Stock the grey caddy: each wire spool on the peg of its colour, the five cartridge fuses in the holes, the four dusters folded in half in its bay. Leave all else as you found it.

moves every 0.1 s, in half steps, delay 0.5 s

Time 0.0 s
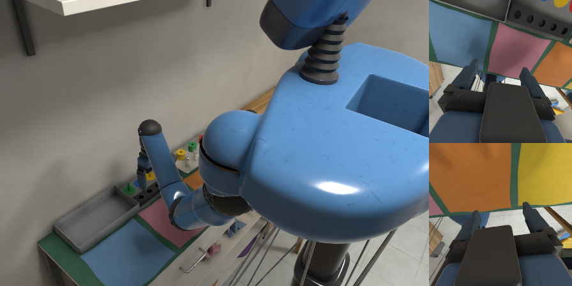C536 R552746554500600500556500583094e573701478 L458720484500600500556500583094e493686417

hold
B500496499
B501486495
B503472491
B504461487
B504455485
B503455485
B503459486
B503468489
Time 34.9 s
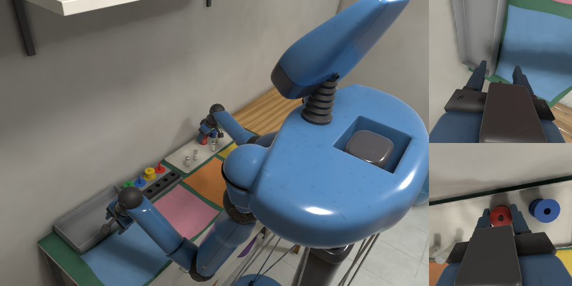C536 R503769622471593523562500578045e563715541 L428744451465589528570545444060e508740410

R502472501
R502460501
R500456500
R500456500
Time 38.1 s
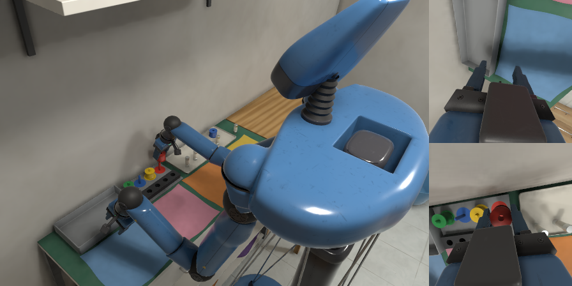C536 R453753562471593523562500578044e540716514 L428744451465589528570545444060e508740410

R501504498
R500506500
R500506500
R500508500
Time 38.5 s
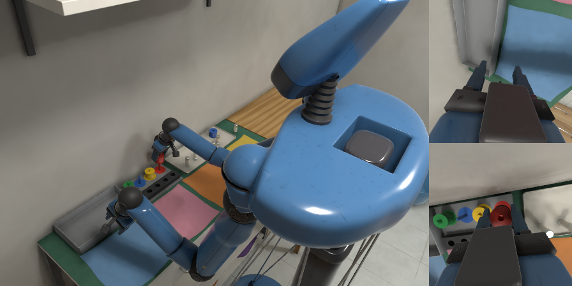C536 R452754561471593523562500578044e540716513 L428744451465589528570545444060e508740410

R500510500
R500510500
R502510501
R502512501
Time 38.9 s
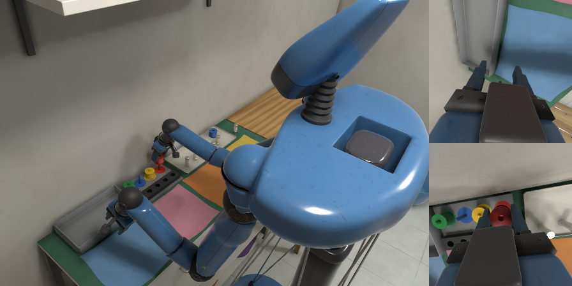C536 R452755560471593523562500578044e540716513 L428744451465589528570545444060e508740410

R501516498
R501518498
R501518498
R501518498
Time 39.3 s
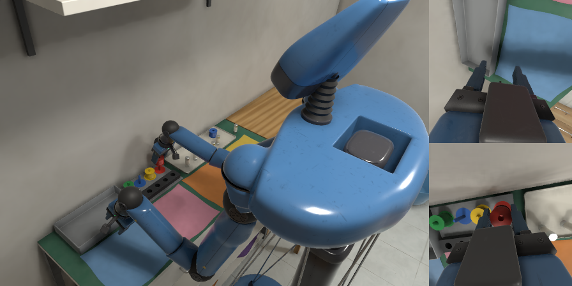C536 R452757560471593523562500578044e540717513 L428744451465589528570545444060e508740410

R501520498
R502518499
R501516498
R501512498
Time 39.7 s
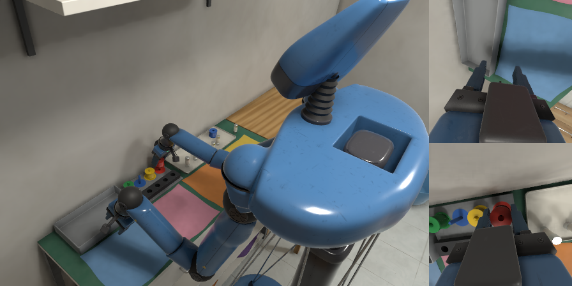C536 R452761561471593523562500578044e541717512 L428744451465589528570545444060e508740410

R501508498
R501506498
R501506498
hold
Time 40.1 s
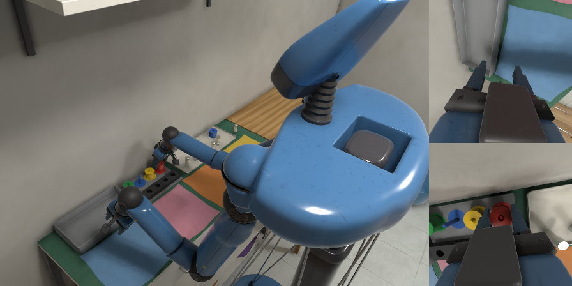C536 R452765561471593523562500578044e541718512 L428744451465589528570545444060e508740410

hold
hold
R502498501500500500510
R502498501500500500509
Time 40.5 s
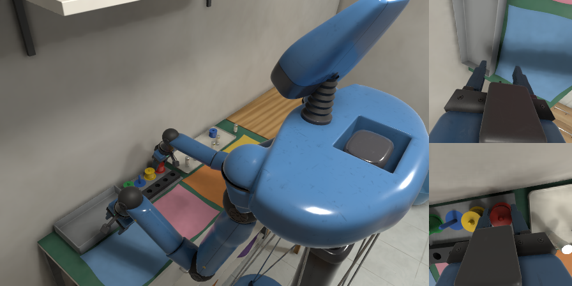C536 R452768561471593523562500578044e541718512 L428744451465589528570545444060e508740410

hold
hold
R500500500
hold
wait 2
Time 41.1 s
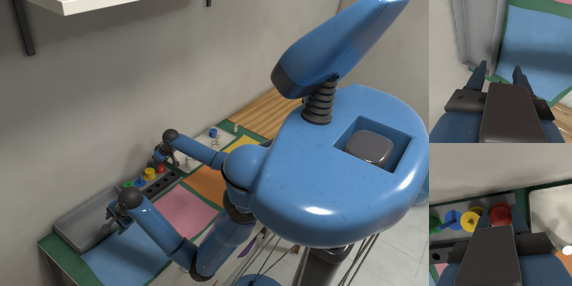C536 R452768561471593523562500578052e541718512 L428744451465589528570545444060e508740410

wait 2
R502480499
R505460497
R505450495
R509452496500500500505
R522456510
R537462526500500500511
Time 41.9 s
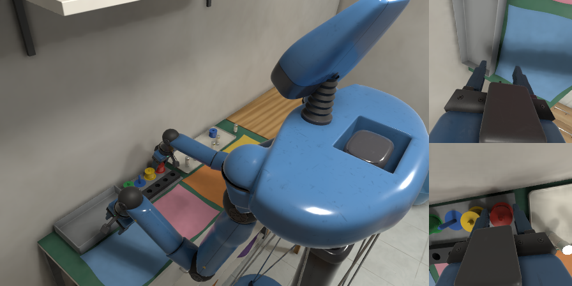C536 R452767560471593523562500578053e541718512 L428744451465589528570545444060e508740410

R549472544
R558480556
R557490560
R550496561
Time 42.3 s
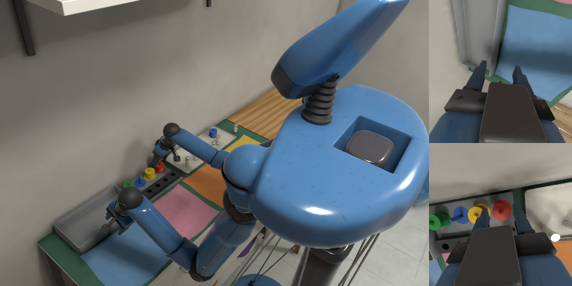C536 R454758560470593523562500578053e542718512 L428744451465589528570545444060e508740410

R549500565
R551500567
R554500570
R558500571
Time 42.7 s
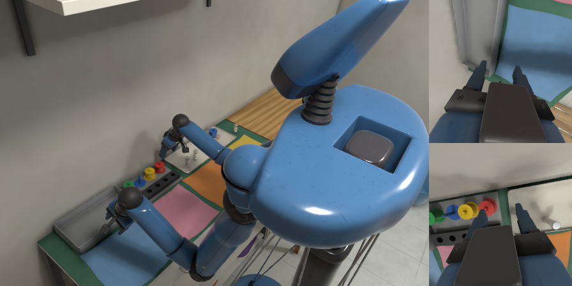C536 R464752568470593523562500579064e547721516 L428744451465589528570545444060e508740410

R557502573
R557500573
R557500573
R557500573
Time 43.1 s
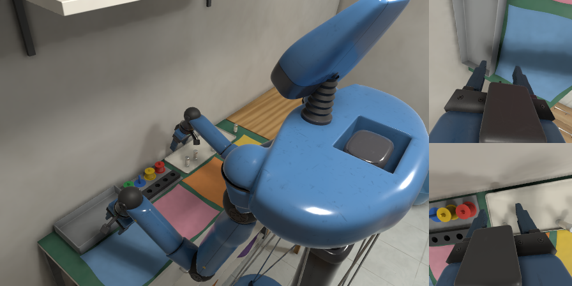C536 R475751583470593523562500579064e552722522 L428744451465589528570545445060e508740410

R555502572
R554502570
R551500565
R550502561
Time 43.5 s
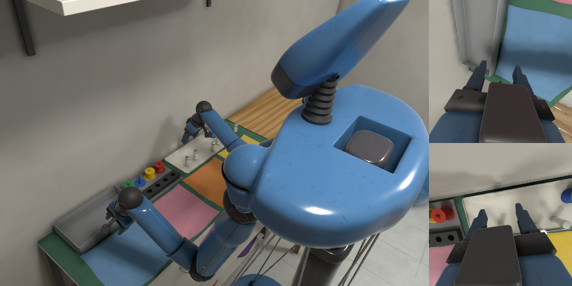C536 R488752599470593523562500579064e557721529 L428744451465589528570545444060e508740410

R547502558
R542502552
R535502546
R531502541
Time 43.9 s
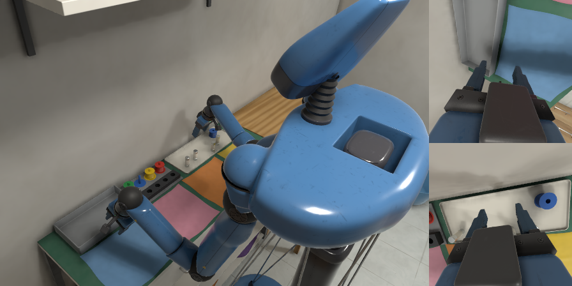C536 R500752615470593523562500579064e562717537 L428744451465589528570545445060e508740410

R527504532
R520504526
R513514520
R509522519
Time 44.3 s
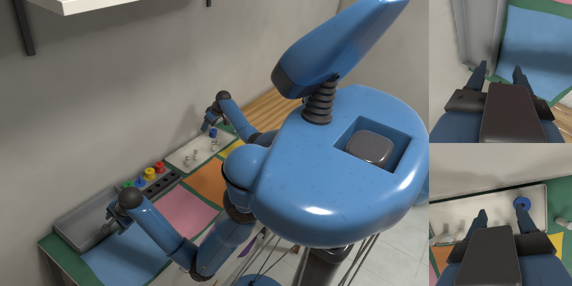C536 R510753628470593523562500579064e565713545 L428744451465589528570545444060e508740410

R505532514
R501536511
R498534508
R497530503
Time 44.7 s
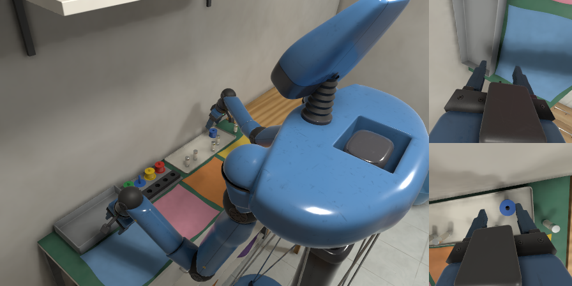C536 R517754636470593523562500579064e568708550 L428744451465589528570545444060e508740410

R498528499
R500526500
R500520500
R500514500
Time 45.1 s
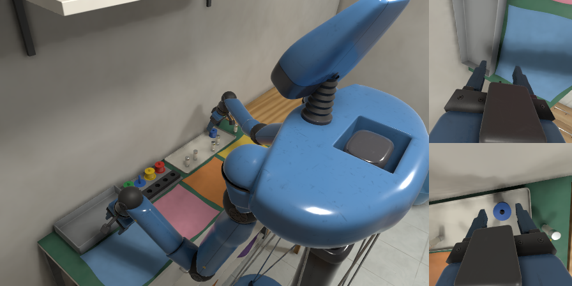C536 R518761639470593523562500578064e568706552 L428744451465589528570545444060e508740410

hold
hold
hold
R500500500
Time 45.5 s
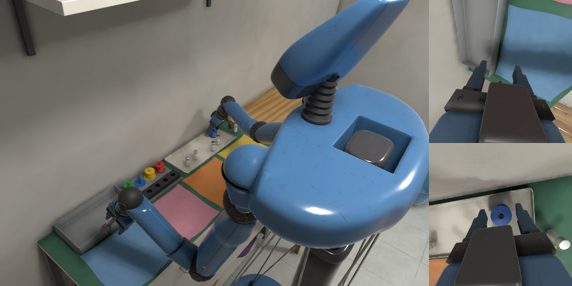C536 R517767639470593523562500578064e567704553 L428744451465589528570545444060e508740410

hold
hold
R500500500500500500493
hold
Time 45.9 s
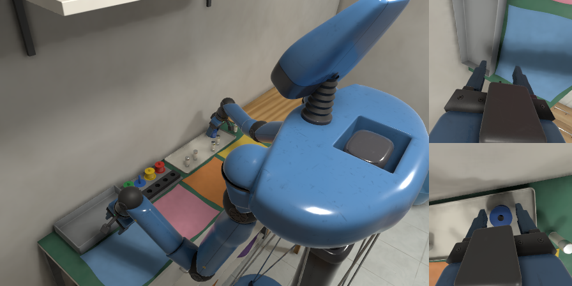C536 R517769639470593523562500578064e567704553 L428744451465589528570545444060e508740410

hold
R500498500500500500493
hold
R501500498500500500493
R501500498
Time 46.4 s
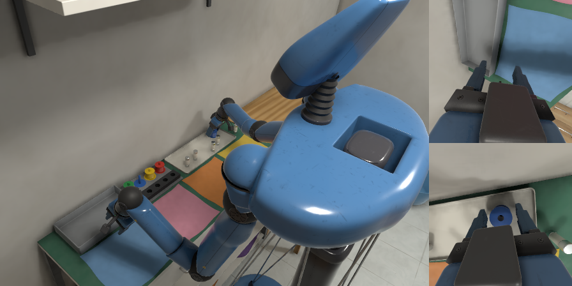C536 R517769639470593523562500578064e567704553 L428744451465589528570545444060e508740410

R500500500500500500493
R500500500
hold
hold
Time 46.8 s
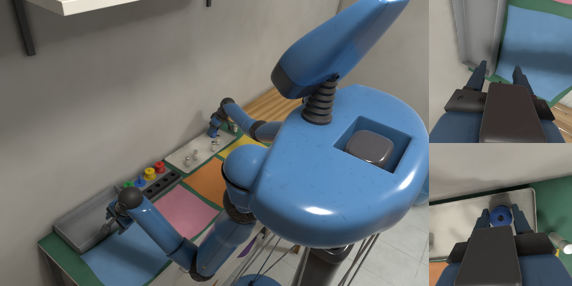C536 R517769639470593523562500578050e567703553 L428744451465589528570545444060e508740410

hold
R500486500
R500472500
R500460500
R500456500
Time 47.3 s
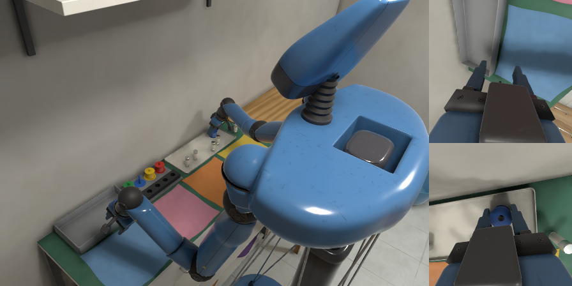C536 R517769639470593523562500578044e567704553 L428744451465589528570545444060e508740410

R500456500
R499458496
R488460482
R474462466
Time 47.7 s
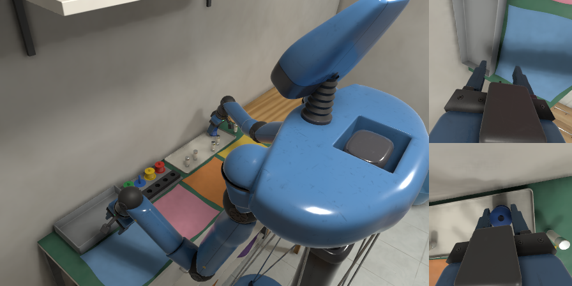C536 R517765639470593523562500578044e567704553 L428744451465589528570545444060e508740410

R460468448
R452476438
R450488437
R452496440
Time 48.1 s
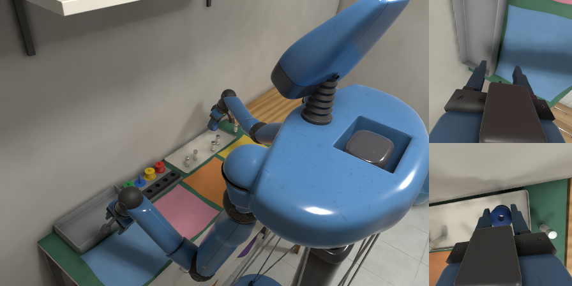C536 R517756639470593524562500578044e567705552 L428744451465589528570545444060e508740410

R452500440
R452500440
R451500435
R447498434
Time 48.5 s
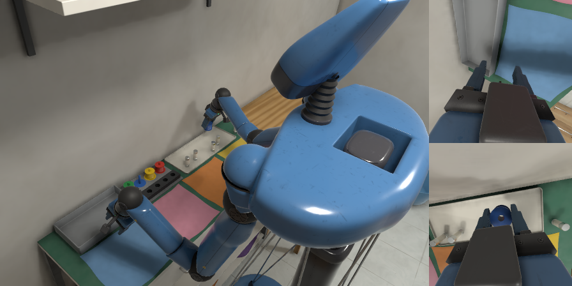C536 R506750625471593524562500578044e563712544 L428744451465589528570545445060e508740410

R445500434
R445500434
R445500432
R445498432
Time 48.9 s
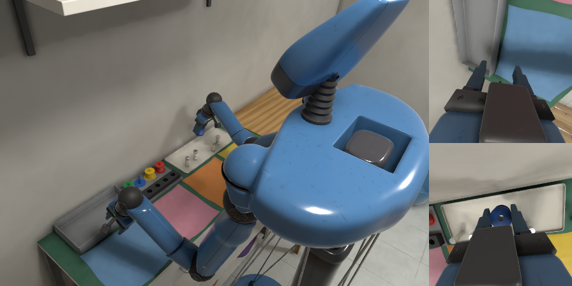C536 R497750614471593524562500578044e560715538 L428744451465589528570545444060e508740410

R445498432
R444500431
R444500431
R445498432
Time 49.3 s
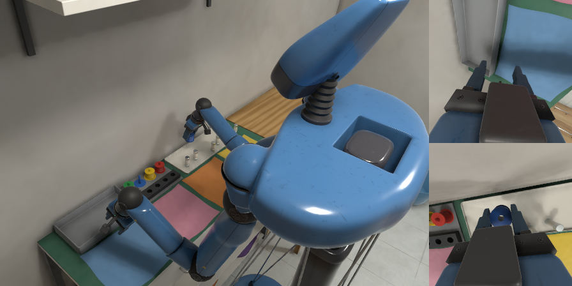C536 R484750599471593523562500578044e555718531 L428744451465589528570545444060e508740410

R447498434
R446500436
R448500437
R450500437
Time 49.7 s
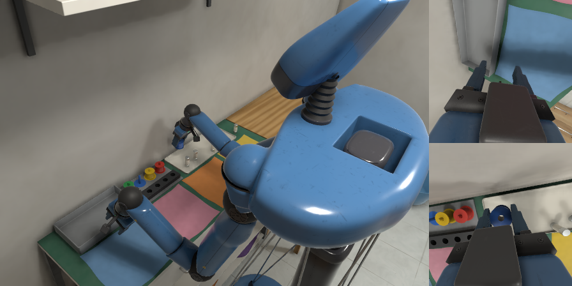C536 R470750582471593523562500578044e549719522 L428744451465589528570545444060e508740410

R452500440
R453498442
R456498445
R460500448
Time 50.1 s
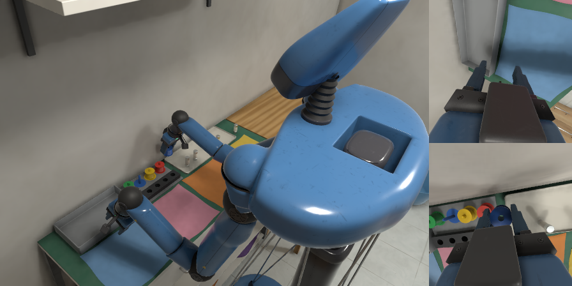C536 R460750569471593523562500578044e544718517 L428744451465589528570545444060e508740410

R461500453
R464500455
R467498458
R471500461
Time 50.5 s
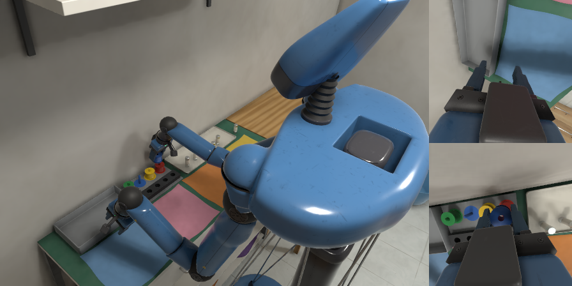C536 R449750556471593523562500578044e538715512 L428744451465589528570545444060e508740410

R472504464
R476510467
R480512474
R487510480
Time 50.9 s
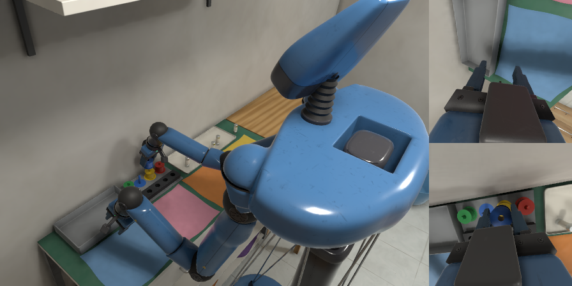C536 R440751546471593523562500578044e533712507 L428744451465589528570545444060e508740410

R493506488
R497502495
hold
hold
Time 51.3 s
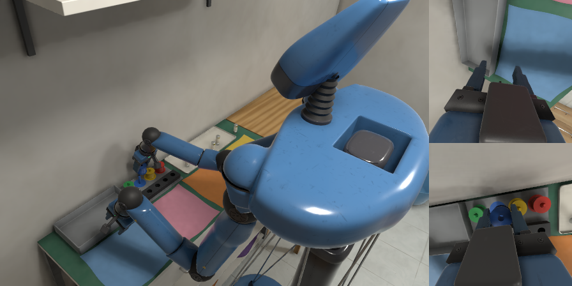C536 R434753538471593523562500578044e528707503 L428744451465589528570545445060e508740410

R499502502
R499504502
R498504499
R498506499
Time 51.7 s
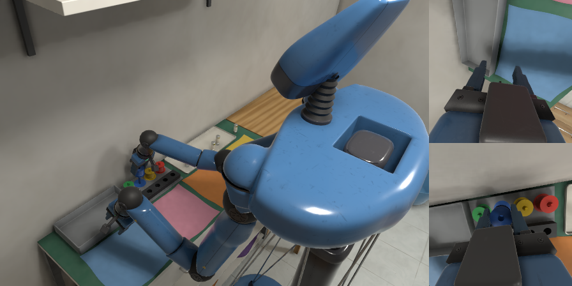C536 R433754536471593523562500578044e527707503 L428744451465589528570545444060e508740410

R500508500
R500508500
R500510500
R500512500
R502514501
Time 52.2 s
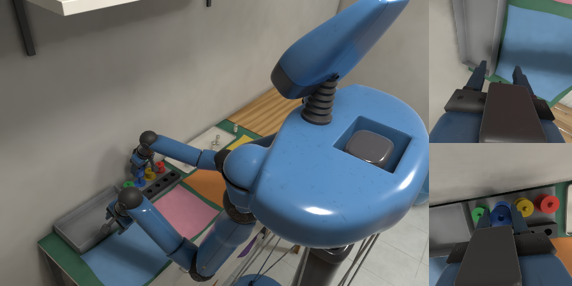C536 R433755536471593523562500578044e527707503 L428744451465589528570545444060e508740410

R502514501
R500516500
R500518500
R501520498
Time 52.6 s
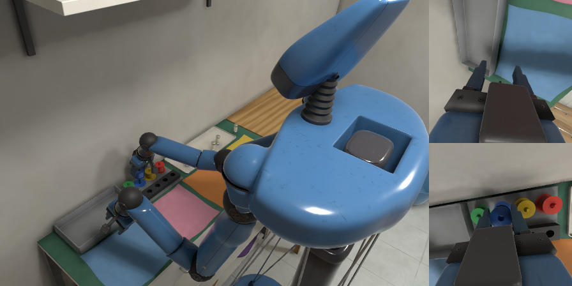C536 R432757536471593523562500578044e527706503 L428744451465589528570545444060e508740410

R501520498
R500518500
R500514500
R500510500
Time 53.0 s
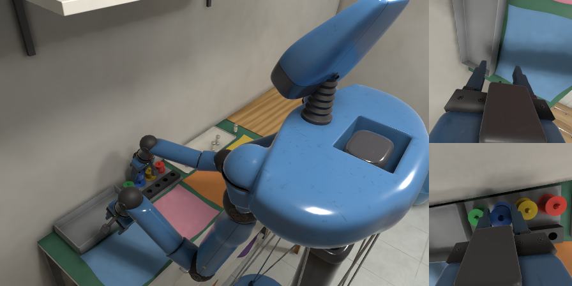C536 R432761536471593523562500578044e527707503 L428744451465589528570545444060e508740410

R502508501
R502506501
R500506500
hold
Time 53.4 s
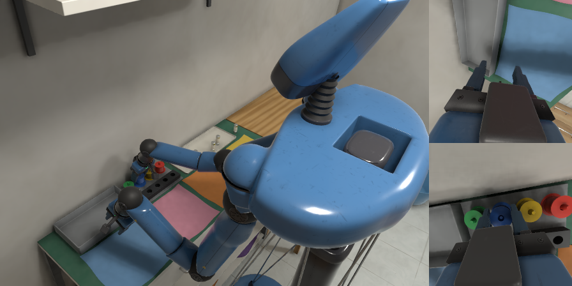C536 R432765536471593523562500578044e527707503 L428744451465589528570545444060e508740410

hold
hold
R502498501500500500510
R502498501500500500508
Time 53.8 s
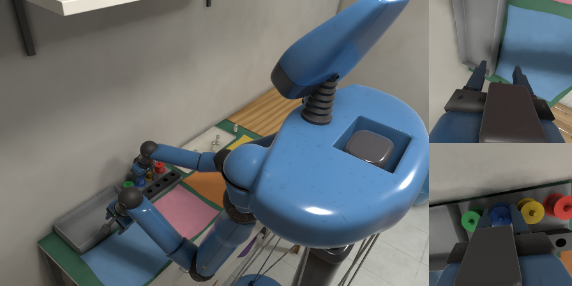C536 R433768536471593523562500578044e527706503 L428744451465589528570545444060e508740410

hold
R501500498
hold
hold
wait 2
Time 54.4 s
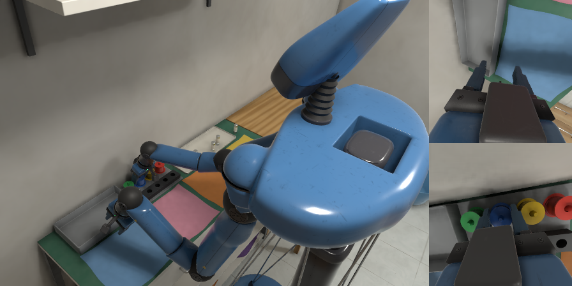C536 R433768536471593523562500578044e527706503 L428744451465589528570545444060e508740410

R502476501
R502452499
R505442495
R510448494500500500497
R519460497500500500497
R531472502
